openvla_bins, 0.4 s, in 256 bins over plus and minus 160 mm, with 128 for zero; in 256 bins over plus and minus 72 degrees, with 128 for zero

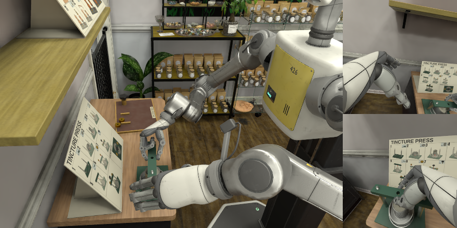R -75 162 980, 3 100 -9, -100 2 -8, 15, tips 15 29 134, 16 70 135, 7 49 67, -11 47 60. L -19 149 561, -28 27 92, 92 -20 33, 104, tips 9 10 133, 25 -112 135, 6 -113 135, -11 -113 131. Base. Camera 1600, 2 -83 -56

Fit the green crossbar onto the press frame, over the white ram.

128 133 131 128 128 128 1 128 128 128 128 128 128 128 128 128 128 128 128 128 128 128 128 128 128 255 128 128 128 128 128 128 128 128 128 128 128 128 128 128 128
